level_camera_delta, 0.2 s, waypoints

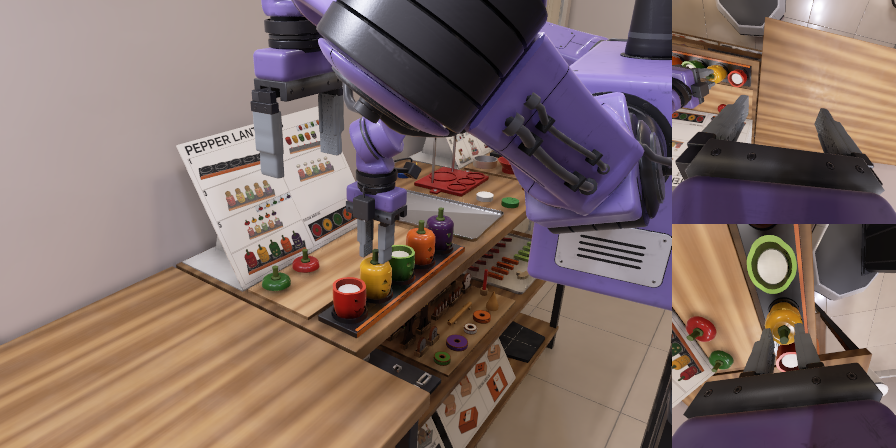R 62 440 838, 0 100 0, 78 0 -63, 30. L -43 188 611, 0 100 0, -62 0 -78, 94. Base. Camera 1341, -1 42 91, 100 2 0

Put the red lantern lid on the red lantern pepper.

R501477503 L498500524500500500460 B500500500
